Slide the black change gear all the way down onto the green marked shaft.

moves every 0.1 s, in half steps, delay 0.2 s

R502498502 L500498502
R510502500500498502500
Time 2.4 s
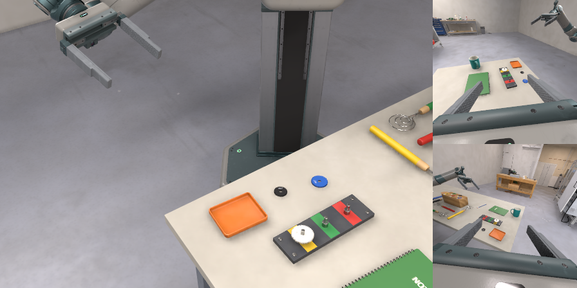C541 R451629459572534439436500423128e401656569 L617651429412541477468486594128e690654523

R523510496501494504500
R542520491501488508500 L502498502
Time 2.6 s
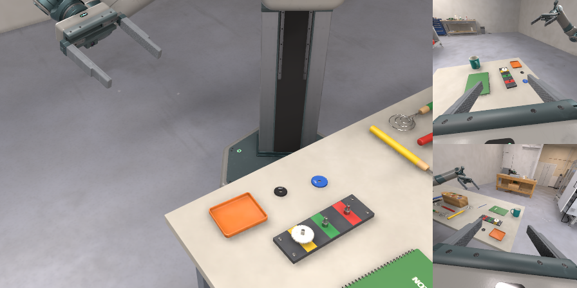C541 R451629458572534440436500423128e401656569 L617651429412541477468486594128e690654523

R555528488500482510500
R570536484501478514500
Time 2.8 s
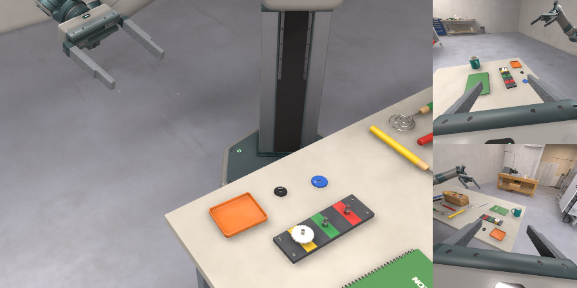C541 R453630458573535441437499422128e402656568 L617651429412541477468486594128e690654523

R579542482501476516500
R587546481503474519500
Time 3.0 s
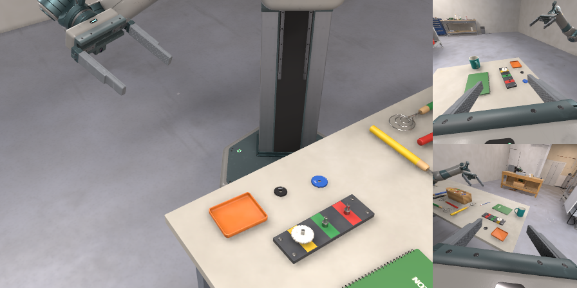C541 R458633457575538446442497419128e403656564 L617651429412541477468486594128e690654523

R589552479503472519494
R593556478502468521500
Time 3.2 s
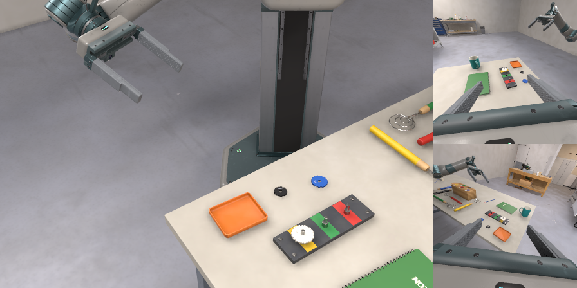C541 R465637455577542452449495414128e404656559 L617651429412541477468486594128e690654523

R598560477502466521490
R600564477502466523500
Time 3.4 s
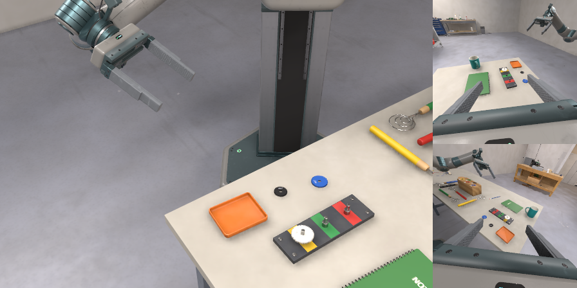C541 R473642453578547459457493410122e407657552 L617651429412541477468486594128e690654523

R600568477502466525488e568508405
R600572477502464525500
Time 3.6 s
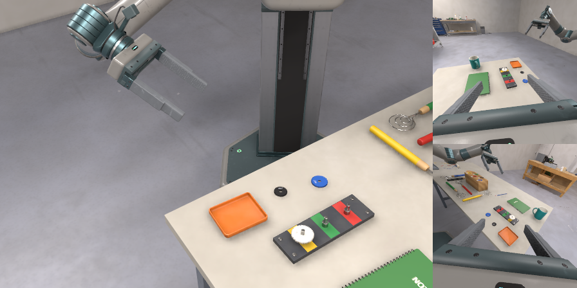C541 R482648450579553468467491406112e411657544 L617651429412541477468486594128e690654523

R598574477502464525490
R596578477504462525500
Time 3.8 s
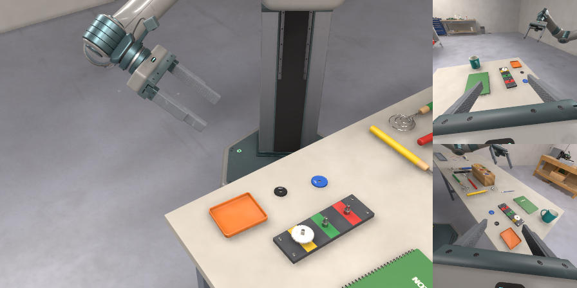C541 R491654448578559477478490403100e417658536 L618651429412541477468486594128e690654523

R591580478503462527489
R589584479503462527500
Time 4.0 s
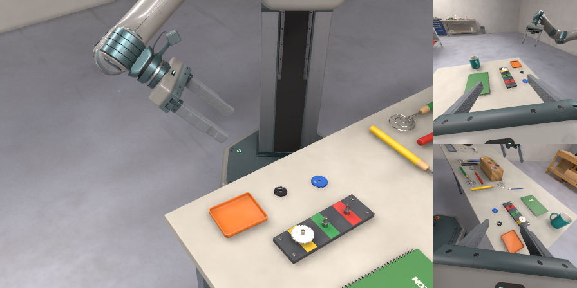C541 R500661446575564486491489401090e424658528 L618651429412541477468486594128e690654523

R585588481502464525489
R578592484502464525500
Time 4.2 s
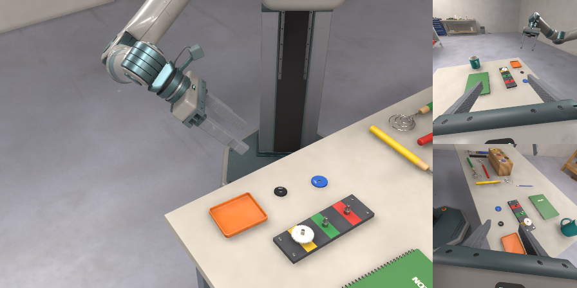C541 R508669444571570496504491401079e431658520 L618651429412541477468486594128e690654523

R569596488502464525489
R554594495502466525500
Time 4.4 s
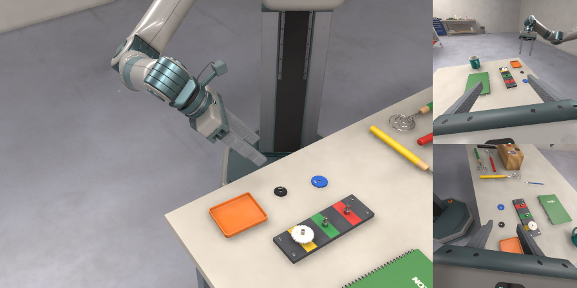C541 R516677442566575504516492402068e439657514 L618651429412541477468486594128e690654523

R538590503502468523489
R521572508501472518500
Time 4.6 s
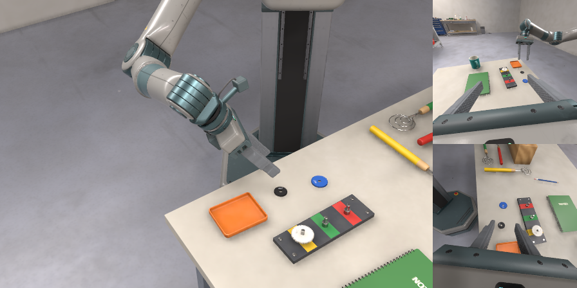C541 R522686441559580512528495404057e447656508 L618651429412541477468486594128e690654523

R508556510499480514500e542504483
R500536510498486510500
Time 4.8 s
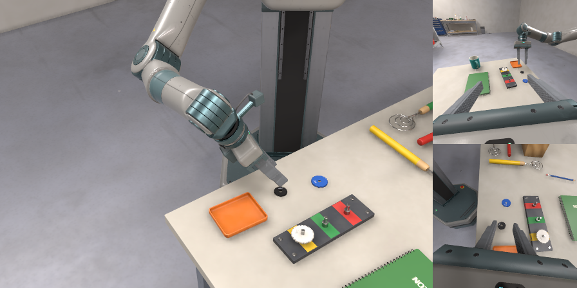C541 R525694441552584519537498407046e453656504 L618651429412541477468486594128e690654523

R497522508499492506500
R499510506499496504500
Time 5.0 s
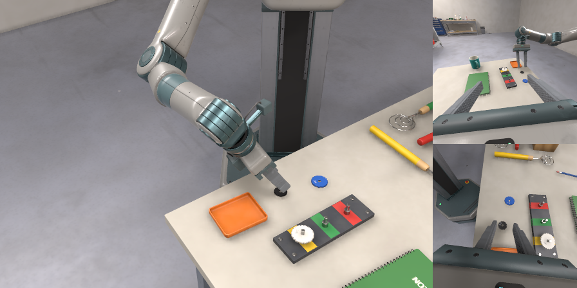C541 R526698441547585522543499410046e457656503 L618651429412541477468486594128e690654523

hold
hold
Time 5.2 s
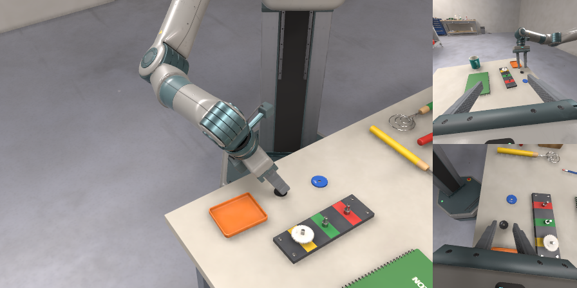C541 R526700442545586523545500411046e458656502 L618651429412541477468486594128e690654523

hold
hold
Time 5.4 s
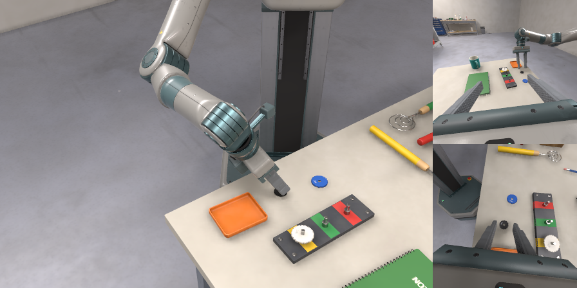C541 R526701442544587523545500411046e458656502 L618651429412541477468486594128e690654523

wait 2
R497498504
R497496504
hold
R497496504
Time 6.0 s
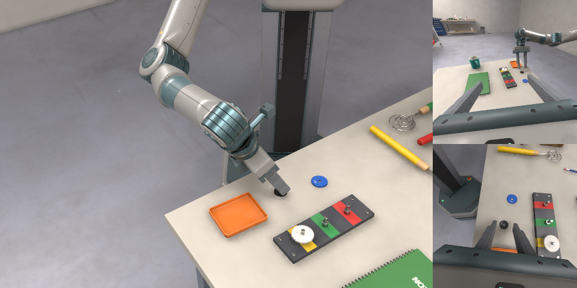C541 R526701442544587523545500411046e458656502 L618651429412541477468486594128e690654523

hold
hold
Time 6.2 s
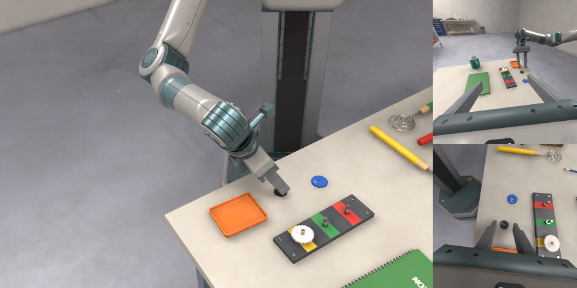C541 R526700442544587523545500411046e458656502 L618651429412541477468486594128e690654523

R500500502
R501508504
R505518507
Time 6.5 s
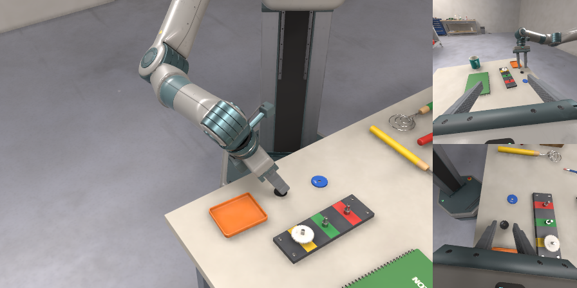C541 R526700442544587523545500411046e458656502 L618651429412541477468486594128e690654523

R510526510
R512530510
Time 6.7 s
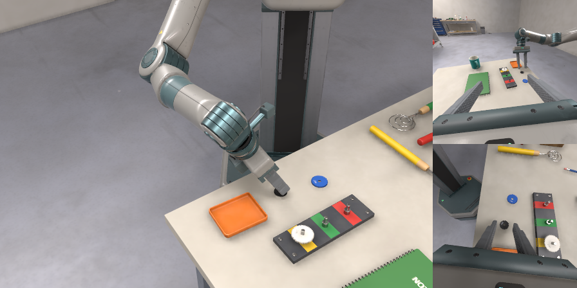C541 R526701442544587523545500411046e458656502 L618651429412541477468486594128e690654523

R512526510
R509522508
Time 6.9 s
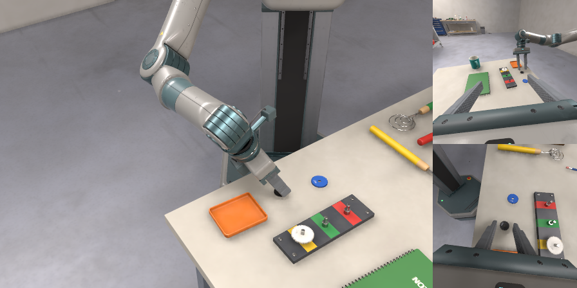C541 R527704443544587523545500411046e458658503 L618651429412541477468486594128e690654523

R507514505
R503508505
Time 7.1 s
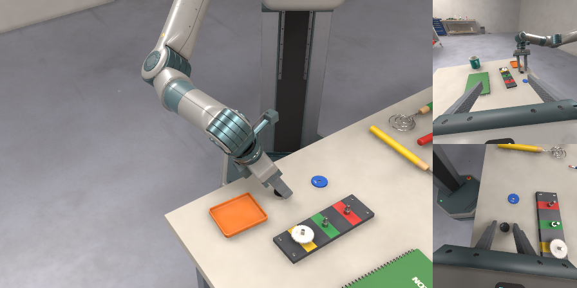C541 R528706444544587523545500411046e459659504 L618651429412541477468486594128e690654523

hold
hold
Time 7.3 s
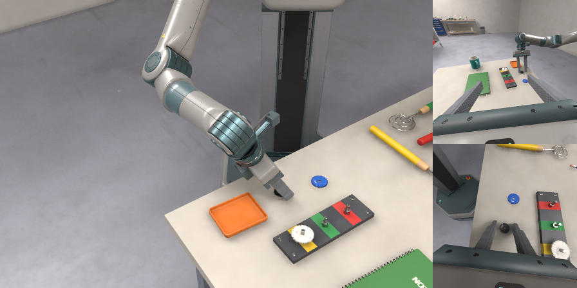C541 R529708444544587523545500411046e460660504 L618651429412541477468486594128e690654523

R498498502500500500460
R498498502500500500460
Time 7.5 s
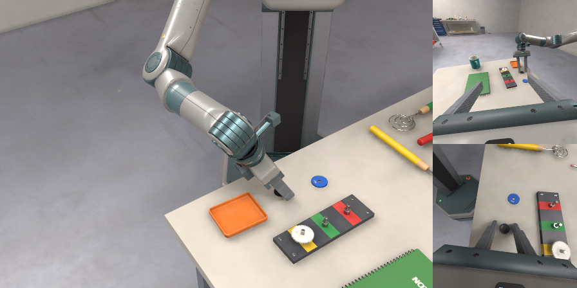C541 R529708444544587523545500411046e460660504 L618651429412541477468486594128e690654523

R498498502500500500469
hold
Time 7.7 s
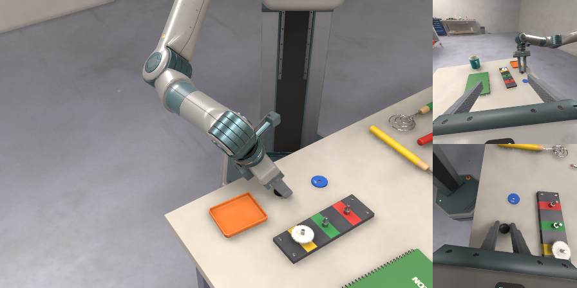C541 R529708444544587523545500411031e460660504 L618651429412541477468486594128e690654523

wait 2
R500490502
R500482502500504500500
R502470498500512500500
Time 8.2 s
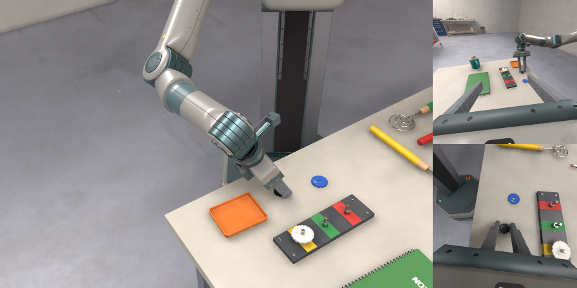C541 R529708444544587523545500411031e460660504 L618651429412541477468486594128e690654523

R503464494500520500500
R508460491500526498500
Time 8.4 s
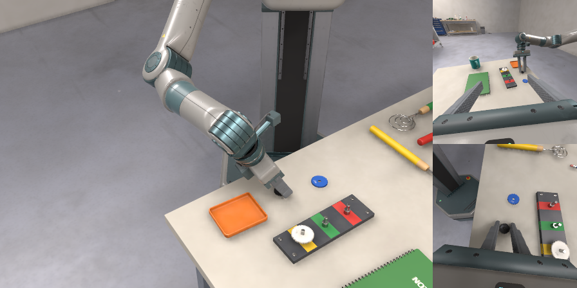C541 R529707444544587523545500411031e460660504 L618651429412541477468486594128e690654523

R510462488500530498500
R513468484500534498500
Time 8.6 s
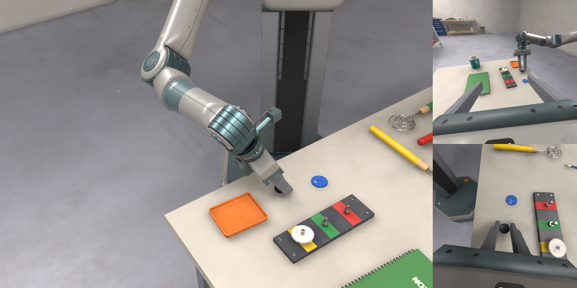C541 R530704444545587520540500408031e458659504 L618651429412541477468486594128e690654523

R511472482500538500500
R511476484500540500500e496514509
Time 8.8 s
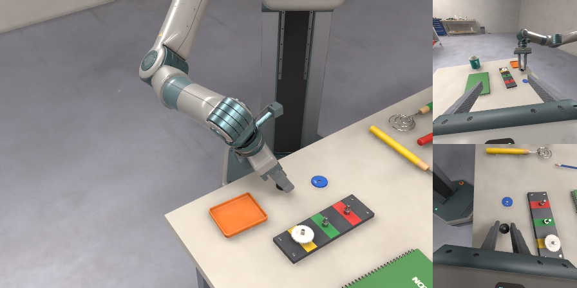C541 R531701442547587516532500405031e457659504 L618651429412541477468486594128e690654523

R511480484498542500500
R509484485498544500500
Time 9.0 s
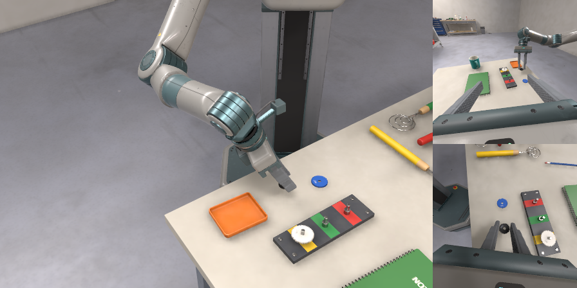C541 R532698441549587511521501402031e456659505 L618651429412541477468486594128e690654523

R509486485498546500500
R509488485500548498500
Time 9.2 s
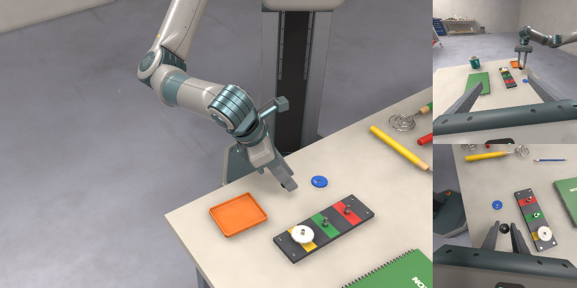C541 R533697439550587504508501400031e456661506 L618651429412541477468486594128e690654523

R509490485500548498500
R509488483500548500500
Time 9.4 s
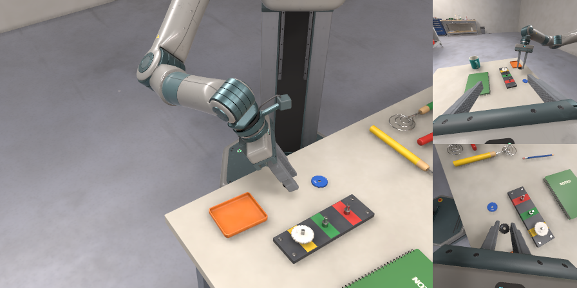C541 R534695438550587497494500400031e455662507 L618651429412541477468486594128e690654523

R509488483500548500500
R509490483500548500500e517518505
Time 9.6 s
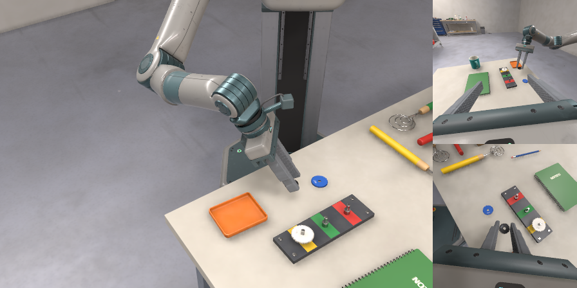C541 R535695436549587490479500402031e455664509 L618651429412541477468486594128e690654523

R509490483498548500500
R509490483498546500500
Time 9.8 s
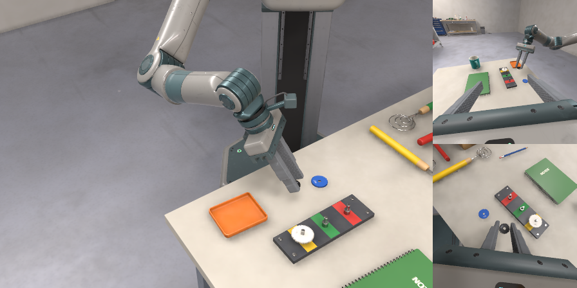C541 R536694434547587483465500406031e455665509 L618651429412541477468486594128e690654523

R509492481498548500500
R509494481500548500500
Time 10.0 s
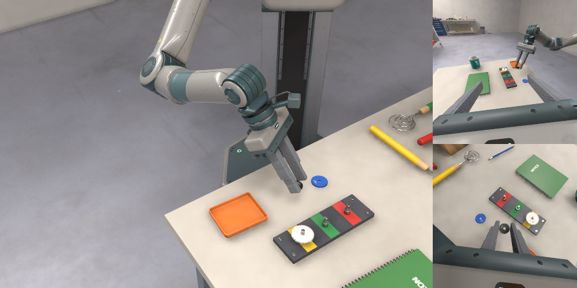C541 R537693433544587476451501413031e457667510 L618651429412541477468486594128e690654523

R511494482500548500500
R509492481500548500500
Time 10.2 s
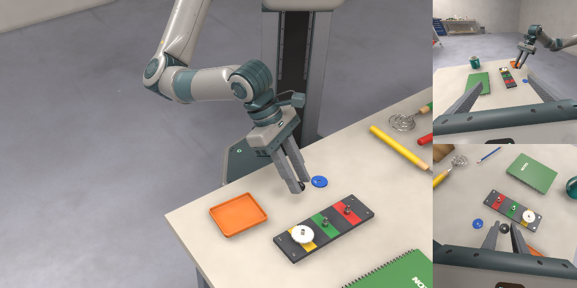C541 R537693431540587470439500421031e458668510 L618651429412541477468486594128e690654523

R509494483500548500500
R509494483498548500500
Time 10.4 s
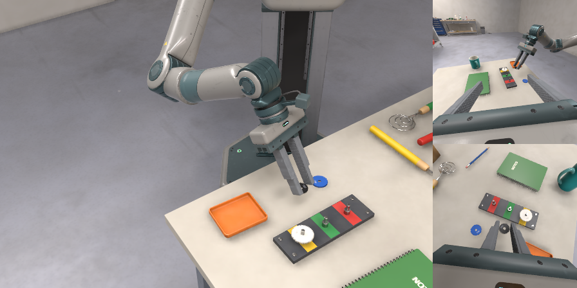C541 R539692429535587464428500431031e461669509 L618651429412541477468486594128e690654523

R509496483500548500500
R509496481500548502500e544492482
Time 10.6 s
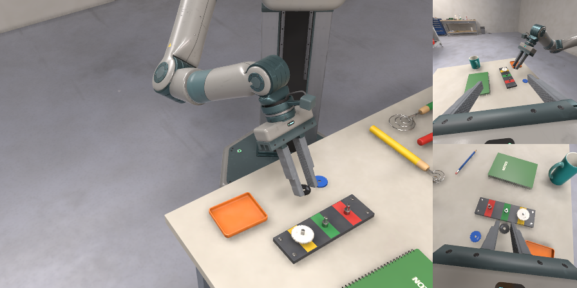C541 R540692427529587460418501442031e465670508 L618651429412541477468486594128e690654523

R511496482500548502500e532472471
R509496483498548502500e521458465
